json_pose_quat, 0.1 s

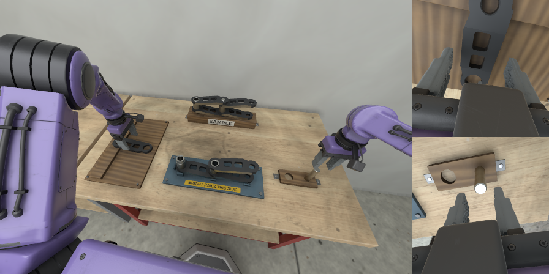R 480 -335 119, 0 -1 -100, 4 -100 1, 38. L 501 431 53, 0 0 -100, 100 3 0, 74. Base. Head 11 50. Camera 126 14 602, 63 12 -76, 19 -98 0
{"right": {"position": [0.480, -0.335, 0.119], "rotation": [0.005, 1.000, 0.019, -0.002], "gripper": 0.038}, "left": {"position": [0.501, 0.431, 0.053], "rotation": [0.000, 0.695, 0.719, 0.000], "gripper": 0.074}, "base": [0.000, 0.000, 0.000], "head": [0.187, 0.870]}

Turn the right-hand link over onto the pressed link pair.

{"right": {"position": [0.481, -0.335, 0.118]}, "left": {"position": [0.500, 0.432, 0.031]}}
